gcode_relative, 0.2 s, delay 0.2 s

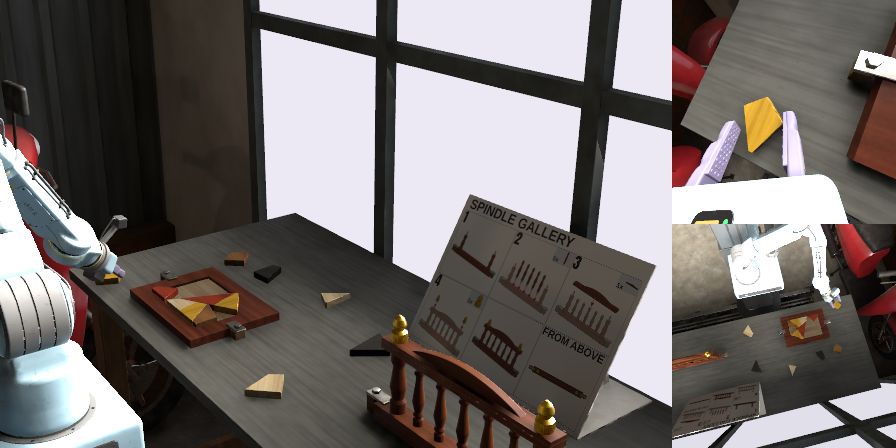R 386 491 29, 62 39 -68, 53 -85 0, 52. Base. Camera -257 -1257 842, 54 76 -36, 82 -58 -1

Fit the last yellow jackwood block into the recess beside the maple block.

G91 G1 X0.2 Y0.0 Z-0.1 A0.4 B-0.1 C0.0 S40.4
